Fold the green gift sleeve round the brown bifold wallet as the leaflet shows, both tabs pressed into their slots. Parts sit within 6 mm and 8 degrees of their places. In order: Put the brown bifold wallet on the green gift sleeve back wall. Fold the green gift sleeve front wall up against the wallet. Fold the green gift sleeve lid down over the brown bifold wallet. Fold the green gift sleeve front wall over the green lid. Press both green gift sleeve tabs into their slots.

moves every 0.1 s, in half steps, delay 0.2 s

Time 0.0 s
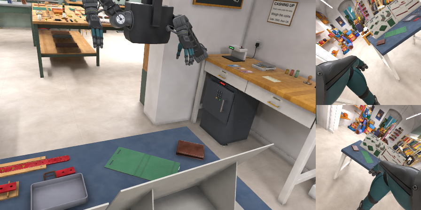C526 R429568549500600500544500410096t515488623i521606624m504606625r487607622e391485649 L544585581500600500457500590096t515512623i521394624m504394625r487393622e585592656

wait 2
R502500498498498500500
R506500493497496497500
R507498489493494496500
R509496486491492496500e489510495
R512498482487490493500e488512491
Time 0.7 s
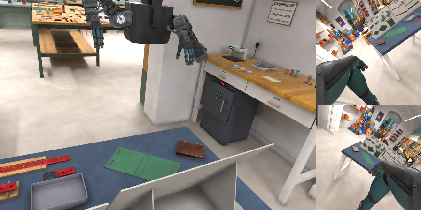C526 R430568548501600497546497411096t515488623i521606624m504606625r487607622e389486648 L544585581500600500457500590096t515512623i521394624m504394625r487393622e585592656

R515496477483488492500e480518489
R516494473481486494500e474524488
R517492469477486493500e472528486
R518490465473486492500e471532485
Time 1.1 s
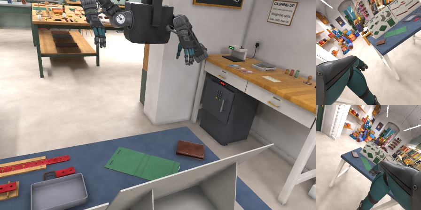C526 R433567543506599488552487416096t515488623i521606624m504606625r487607622e387489647 L544585581500600500457500590096t515512623i521394624m504394625r487393622e585592656

R517490461471488491500e469536483
R516488458469490493500e468542480
R512486456466492494500e466546480
R509486453464496494500e466550478
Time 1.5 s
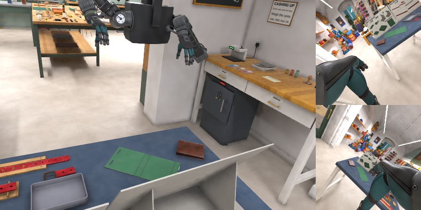C526 R437565533515593467559465427096t515488623i521606624m504606625r487607622e379498642 L544585581500600500457500590096t515512623i521394624m504394625r487393622e585592656

R503488449462500496500
R497490448463504500500
R493492449465508502500e471564473
R487496450466512505500e469576473
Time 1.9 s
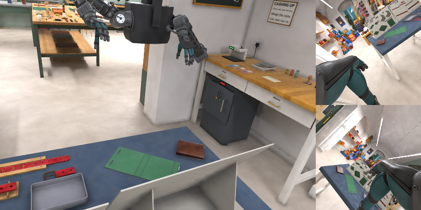C526 R438561521517581443559446440096t515488623i521606624m504606625r487607622e373508637 L544585581500600500457500590096t515512623i521394624m504394625r487393622e585592656

R481504449470518507500e474578470
R478512452473522510500e483576467
R475522455478524514500e487578468
R472532461486526517500e491582469
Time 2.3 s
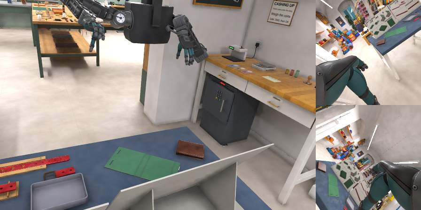C526 R434561510505566425555436447096t515488623i521606624m504606625r487607622e367524631 L544585581500600500457500590096t515512623i521394624m504394625r487393622e585592656

R473542467493528521500e497584467
R477556474501528525500e504582466
R482566482508526526500e509582467
R488576491516522528500e513584468
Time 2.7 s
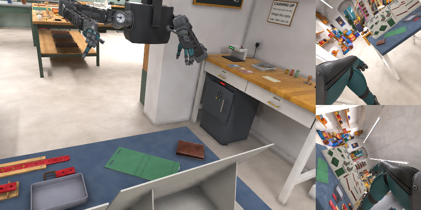C526 R428569503484561422553439441096t515488623i521606624m504606625r487607622e366538626 L544585581500600500457500590096t515512623i521394624m504394625r487393622e585592656

R496582499524518530500e519582469
R505586507532512532500e525580471
R512588509537506529500e531578470
R515590507542502522500e540576468
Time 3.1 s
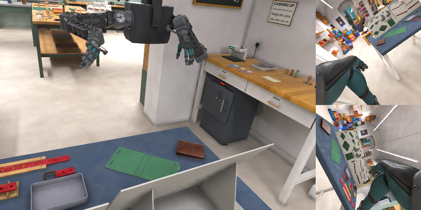C526 R426588503457566438554464424096t515488623i521606624m504606625r487607622e371560617 L544585581500600500457500590096t515512623i521394624m504394625r487393622e585592656

R520588500548496513500e547568463
R532582495552488504500e556560459
R549574493552480495500e563552457
R569564495550472489500e567542456
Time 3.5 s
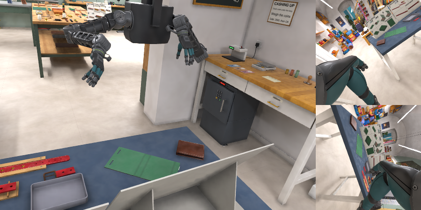C526 R430608504451579463559499420096t515488623i521606624m504606625r487607622e381575610 L544585581500600500457500590096t515512623i521394624m504394625r487393622e585592656

R586550499547466484500
R602534504540460478500
R610520511534456475500
R611508515528454476500
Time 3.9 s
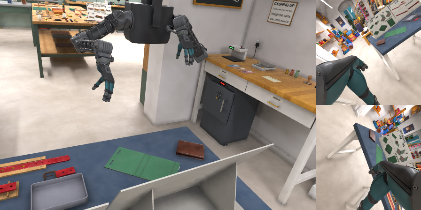C526 R446619505464592481575516436096t515488623i521606624m504606625r487607622e392581602 L544585581500600500457500590096t515512623i521394624m504394625r487393622e585592656

R613494515520452474500e570500464
R611484517517454471500e564492469
R604476519512456472500e563492473
R598472520509460471500e561492477
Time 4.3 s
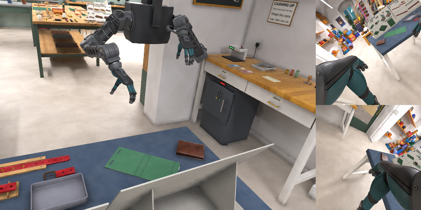C526 R475619509491599493596507474096t515488623i521606624m504606625r487607622e412583592 L544585581500600500457500590096t515512623i521394624m504394625r487393622e585592656

R588468520506464473500e553490481
R573468521505468477500e544488485
R557474519505474479500e535490489
R543480518504482480500e524494493
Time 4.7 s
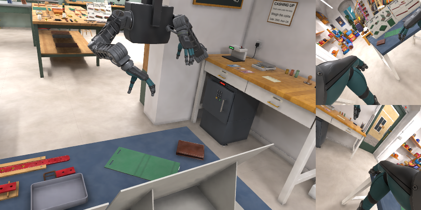C526 R493613513510599498600490499096t515488623i521606624m504606625r487607622e421581589 L545585581500600500457500590096t515512623i521394624m504394625r487393622e585592656

R529484515504488482500
R516490510505492487500
R508496508506494493500
R505496505503496497500
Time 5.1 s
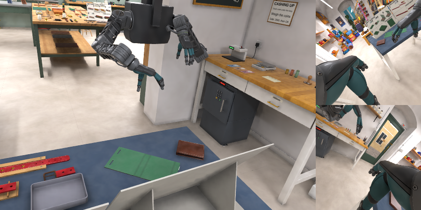C526 R502609517524597504596475512096t515488623i521606624m504606625r487607622e428580587 L544585581500600500457500590096t515512623i521394624m504394625r487393622e585592656

hold
hold
hold
B502500497
B508500490
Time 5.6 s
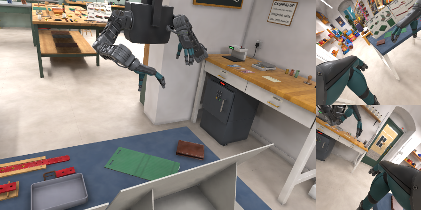C526 R503608518526596506596474513096t515488623i521606624m504606625r487607622e428580587 L544585581500600500457500590096t515512623i521394624m504394625r487393622e585592656

B515500481
R501498496 B522500473
B529501464
B536502456
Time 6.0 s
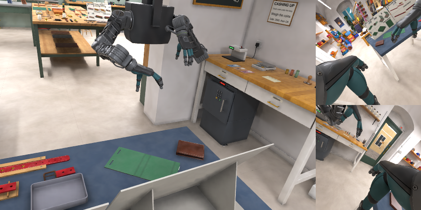C526 R497608514526596505596474509096t515488623i521606624m504606625r487607622e425580585 L542585575500600500461500592096t515512623i521394624m504394625r487393622e585592646

B543503449
B549506442
B554509436
B558512431
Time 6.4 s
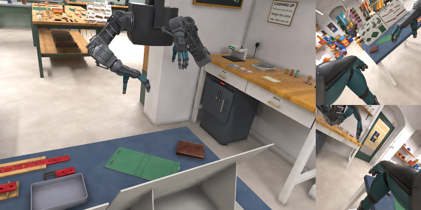C526 R479608500526596501596474496096t515488623i521606624m504606625r487607622e418580580 L532585554500600500474500597096t515512623i521394624m504394625r487393622e585592616

B561516428
B564520424
B565524422
B565529421
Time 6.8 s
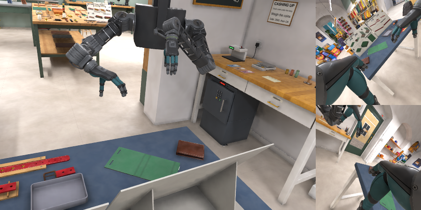C526 R457608486526596496594474478096t515488623i521606624m504606625r487607622e412580577 L518585530500600500492500600096t515512623i521394624m504394625r487393622e583592585

B563533421
B560536422
B555538424
B550539427
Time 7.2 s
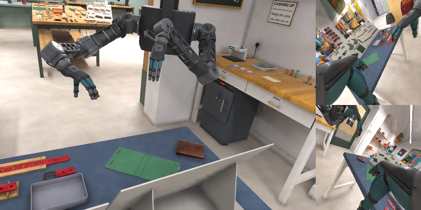C526 R431608475524596490586474457096t515488623i521606624m504606625r487607622e408580574 L501585503500600500516500599096t515512623i521394624m504394625r487393622e576592542

B545539431
B539538436
B533536441
B527533448
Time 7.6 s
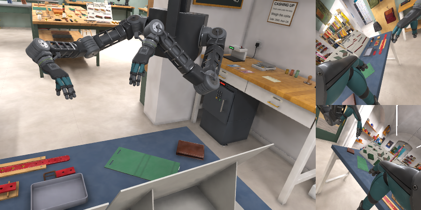C526 R410608474522596485574474439096t515488623i521606624m504606625r487607622e411580575 L485585486500600500537500593096t515512623i521394624m504394625r487393622e567592507

B522529456
B517524463
B512518471
B508513480
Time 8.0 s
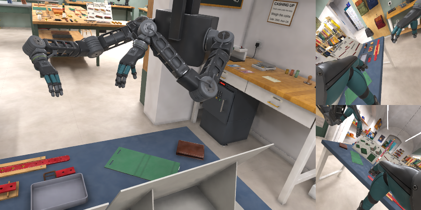C526 R398608478519596481563474427096t515488623i521606624m504606625r487607622e417580579 L474585477500600500553500585096t515512623i521394624m504394625r487393622e558592482

B505507489
hold
hold
hold
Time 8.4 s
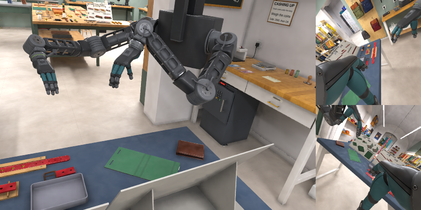C526 R395608481518596480559474423096t515488623i521606624m504606625r487607622e418580580 L471585476500600500557500582096t515512623i521394624m504394625r487393622e555592478

hold
hold
hold
hold
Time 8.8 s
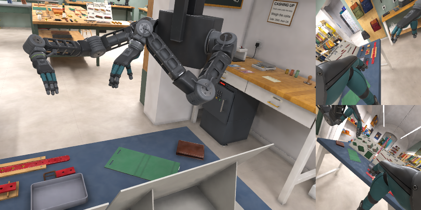C526 R395608481518596480559474423096t515488623i521606624m504606625r487607622e418580580 L471585476500600500557500582096t515512623i521394624m504394625r487393622e555592478

hold
Rt514509502i501506498m500502500
Rt545536498i502518491m500514497r499507498
Rt559566481i504527484m500523494r498516493
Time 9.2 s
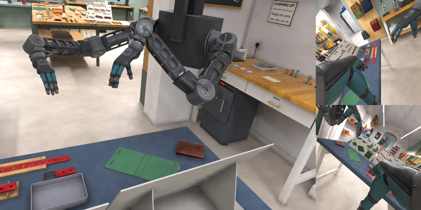C526 R395608481518596480559474423096t516488623i521606624m504606625r487607622e418580580 L471585476500600500557500582096t515512623i521394624m504394625r487393622e555592478

Rt540585461i504530477m500534485r496530483
Rt500580454i503519484m500528484
Rt480552469m500521484r497519484
Rt483524485i501501498
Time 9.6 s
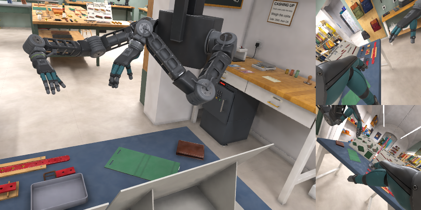C526 R395608481518596480559474423066t578551606i525632609m504632619r485625614e418580580 L471585476500600500557500582096t515512623i521394624m504394625r487393622e555592478

Rt492506498i500481513m501498502r499505495
Rt499491510i497435517m501453523r501479515
Rt494479519i495408485m501403506r505425518
Rt483471522i495426453m501401458r507398481
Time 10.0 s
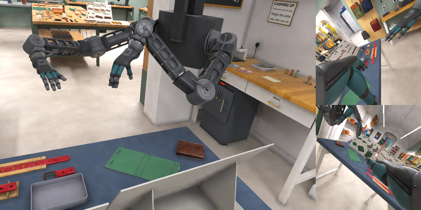C526 R395608481518596480559474423027t560602575i526636605m504651604r482644598e418580580 L470585476500600500557500582096t515512623i521394624m504394625r487393622e555592478

Rt476475516i498469448m501441439r506424444
Rt483486507r503470448
Rt491495500
Rt498495502m500501496r500500494
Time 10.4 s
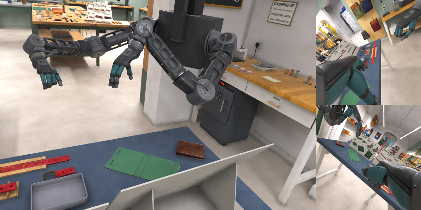C526 R395608481518596480559474423000t539572601i521542568m506540572r490537574e418580580 L470585476500600500557500582096t515512623i521394624m504394625r487393622e555592478

Rt499496501r500501495 L501502499
R500502500 L519510491500496500500e526496483
R500506500 L544522481500494500500e554502473
R501510499 L571534470500490500500e574518478
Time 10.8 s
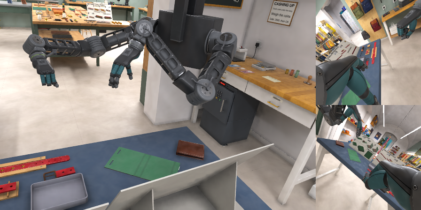C526 R395608481518596480559474423000t535566602i521542564m506541564r490537560e418580580 L471586476500600500557500582096t515512623i521394624m504394625r487393622e558592477

R500512500 L586542465500488500500
R499512501 L593546463500486500500
R500510500 L595546462501486499500
R503510500 L595546462501486499500
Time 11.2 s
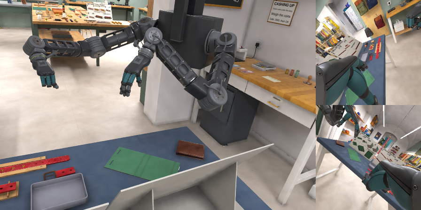C526 R395610481518596480559474423000t535565602i521542563m506541564r490538559e419581580 L487593469499600500550501586096t515512623i521394624m504394625r487393622e576598474

R501510499 L593546460500486500500
R500512500 L593546460499486499500
R500510500 L593544460500486497500e610498516
R501510501 L593544460501486499500e611490520
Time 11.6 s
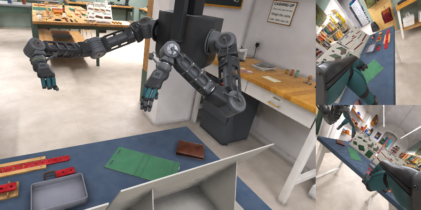C526 R395613481518596480559474423000t535565602i521542563m506541564r490538559e419582580 L507604461499600500541500591096t515512623i521394624m504394625r487393622e599602476

R501512501 L595546462500486500500e612484526
R501514501 L595546462499486499500
R500512500 L593546463500486500500
R499510499 L592546462500486500500
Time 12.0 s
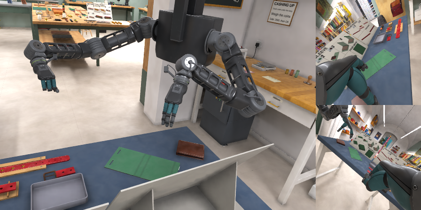C526 R395615481518596480559474423000t535565602i521542563m506541564r490538559e419583580 L528614452500600500531500595096t515512623i521394624m504394625r487393622e624599482

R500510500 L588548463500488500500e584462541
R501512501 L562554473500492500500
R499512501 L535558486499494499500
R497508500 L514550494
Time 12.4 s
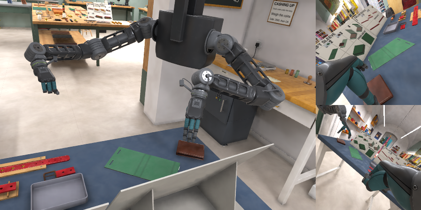C526 R395617481518596480559474423000t535565602i521542563m506541564r490538559e420584580 L547624444500600500522500598096t515512623i521394624m504394625r487393622e642591490

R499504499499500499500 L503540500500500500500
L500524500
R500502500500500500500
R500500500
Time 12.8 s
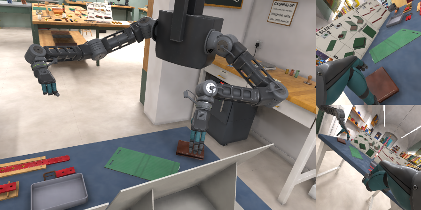C526 R395619481518596480558473424000t535565602i521542563m506541564r490538559e420584580 L550634443500600500520500598096t515512623i521394624m504394625r487393622e643592493

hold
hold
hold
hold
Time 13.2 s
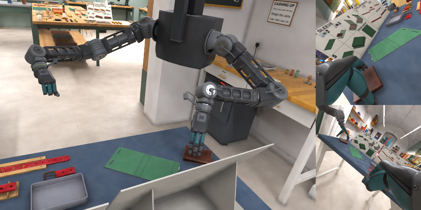C526 R395619481518596480559473424000t535565602i521542563m506541564r490538559e420584580 L550634443500600500520500598096t515512623i521394624m504394625r487393622e643592493

L516498477
L535500453500502500500
L543500441
L539498449
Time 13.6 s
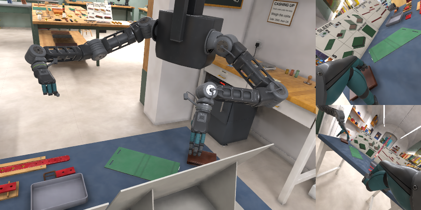C526 R395619481518596480559473424000t535565602i521542563m506541564r490538559e420584580 L552634440500600500521500598096t515512623i521394624m504394625r487393622e645589493

L523498469
L507500490
hold
hold
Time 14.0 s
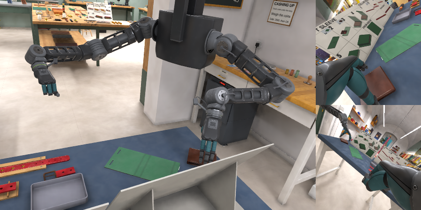C526 R395619481518596480559473424000t535565602i521542563m506541564r490538559e420584580 L558634431500600500521500598096t515512623i521394624m504394625r487393622e648585492

hold
L501504499500502500500
L501510499
L501512499
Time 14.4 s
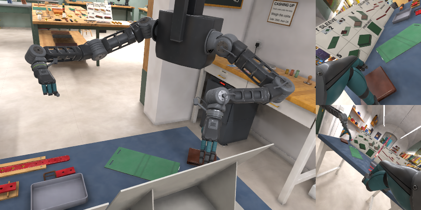C526 R395619481518596480559473424000t535565602i521542563m506541564r490538559e420584580 L558635431500600500522500598096t515512623i521394624m504394625r487393622e648585492

L501510499
L501510499500502500500
L501510499
L500510500
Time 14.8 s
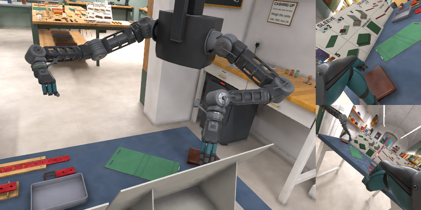C526 R395619481518596480559473424000t535565602i521542563m506541564r490538559e420584580 L559637431500600500522500597096t515512623i521394624m504394625r487393622e648585493

L500510500
L500512500
L500512500
L500510500
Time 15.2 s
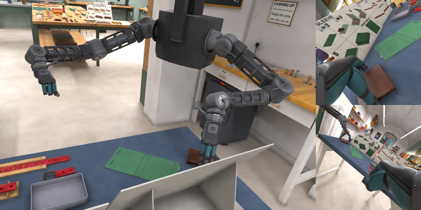C526 R395619481518596480559473424000t535565602i521542563m506541564r490538559e420584580 L559639431500600500523500597096t515512623i521394624m504394625r487393622e648586493

L500510500
L500512500
L500512500
L500510500
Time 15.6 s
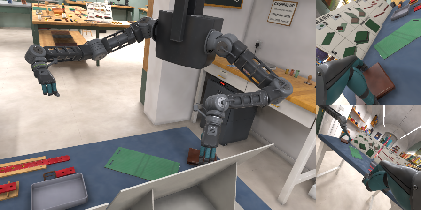C526 R395619481518596480559473424000t535565602i521542563m506541564r490538559e420584580 L559642431500600500523500597096t515512623i521394624m504394625r487393622e648587494

L501500501
hold
L500500500
hold
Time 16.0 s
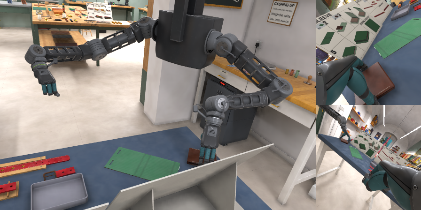C526 R395619481518596480559473424000t535565602i521542563m506541564r490538559e420584580 L559642431500600500523500597096t515512623i521394624m504394625r487393622e648587494

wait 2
L499498501t500492501i500507501m500508500r500508500
L499496501t500489501i500512501m500512500r500512500
L500496500t500493501i500507501m500511500r500511500
Lt500499500i500499500m500505500r500505500
R499500499 Lt500493501i500502500m500499500r500501500
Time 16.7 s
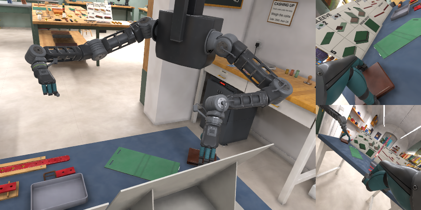C526 R395619481518596480559473424000t535565602i521542563m506541564r490538559e420584580 L559641431500600500523500597088t515505624i521403625m504403625r488403622e648587494

Lt500484502i500507501m500501500
R500500500 Lt499478502i500511501m500504500r500502500
L497496500m500506500
L483478498i500511501m500507500r500504501
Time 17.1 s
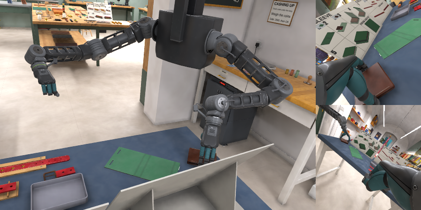C526 R395619481518596480559473424000t535565602i521542563m506541564r490538559e420584579 L559641431500600500523500597085t516503624i521403625m504403625r487403621e648587494

L464460495500502500500t500483501
L450456492500510500500
L444466493500520500500
L449482494500530500500
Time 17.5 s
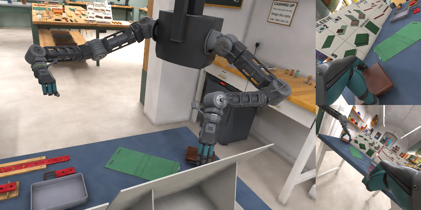C526 R395619481518596480559473424000t535565602i521542563m506541564r490538559e420584580 L553636430500600500525500597082t515501625i521404625m504404625r487404622e643590491

L452494494500538500500
L453498492500540500500
L452498494500538500500
L452500494499538501500
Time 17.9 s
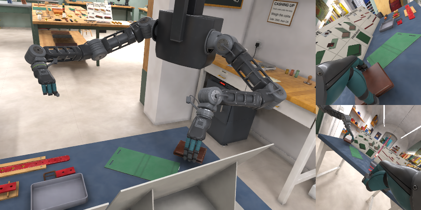C526 R395619481518596480559473424000t535565602i521542563m506541564r490538559e420584580 L544632429500600500544499590082t515501625i521405625m504404625r487404622e638592487

L452500494499538501500
L453500492500538500500
L453500492501540501500
L452500494501540501500
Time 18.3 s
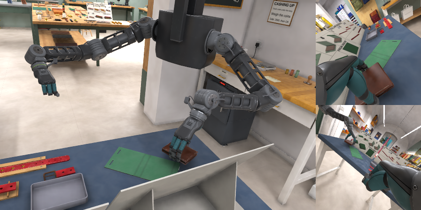C526 R395619481518596480559473424000t535565602i521542563m506541564r490538559e420584580 L533632428500600500568500574082t515501625i521405625m504404625r487404622e632594484

L453500495500538500500
L452500494500538500500
L452500494500538500500
L452500494500538500500
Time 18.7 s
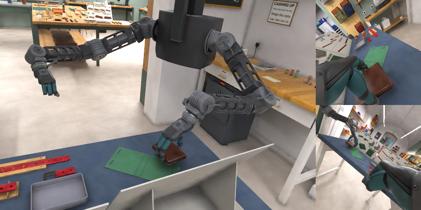C526 R395619481518596480559473424000t535565602i521542563m506541564r490538559e420584580 L521632426500600500588500547082t515501625i521405625m504404625r487404622e621596478

L453500492500538500500
L452500494500540500500
L452500494500540500500
L452500494499538501500
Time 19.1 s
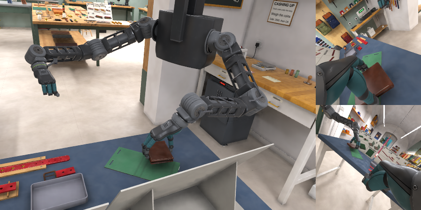C526 R395619481518596480559473424000t535565602i521542563m506541564r490538559e420584580 L512633425500600500597499523082t515501625i521405625m504404625r487404622e612596475

L452500494499538501500
L453500495500538500500
L452502494500536500500
L450514492500526500500
